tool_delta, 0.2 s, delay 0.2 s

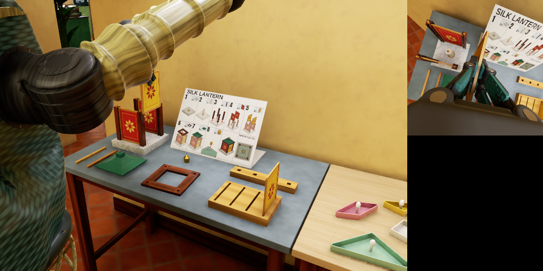R -227 357 1385, 23 89 40, 87 0 -49, 3. Base. Camera 718, 0 41 91, 100 0 0

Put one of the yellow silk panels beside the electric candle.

R530404503501501500497 B500500500
